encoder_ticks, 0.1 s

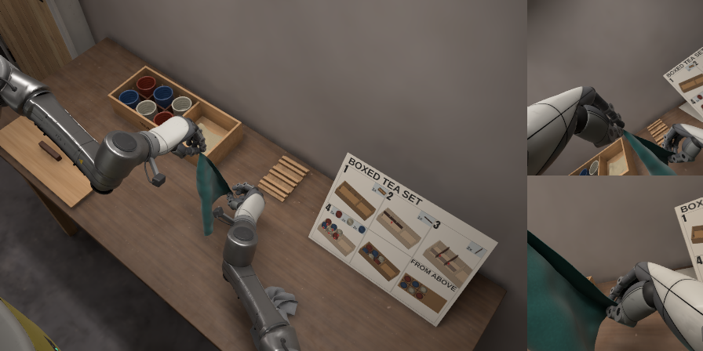R joints 60 48 -79 103 3 -30 142, 707 0 147, 15 81 -57, 99 -14 6, 6, tips 17 40 134, 25 62 135, 6 63 135, -11 62 131. L joints 107 54 -91 127 46 -82 106, 646 47 374, 38 1 -93, -93 -1 -38, 0, tips 18 -48 133, 27 -59 136, 6 -51 134, -11 -51 132. Torso joints 697. Base. Camera 230 -558 1300, 41 38 -83, 66 -75 -2
2732,2593,1150,3215,2088,1709,3661,6,17,40,134,25,62,135,6,63,135,-11,62,131,3271,2657,1013,3494,2577,1115,3255,0,18,-48,133,27,-59,136,6,-51,134,-11,-51,132,697,0,0,2048

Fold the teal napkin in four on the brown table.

2732,2593,1150,3215,2088,1709,3661,1,17,46,132,24,59,134,6,61,134,-11,57,131,3271,2657,1013,3494,2577,1115,3255,0,19,-58,129,23,-47,133,6,-50,133,-11,-52,132,697,0,0,2048
